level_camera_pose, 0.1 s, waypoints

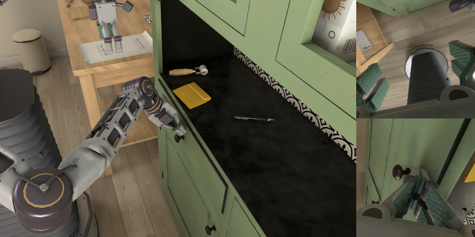R 8 674 759, 54 82 22, 76 -58 30, 0. L -221 428 891, 0 100 0, 37 0 -93, 112. Camera 1490, 0 64 77, 100 0 0
R502669440554582522576442530000 L445607473500600500537500407112

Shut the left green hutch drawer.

R503669440554581522576442530000
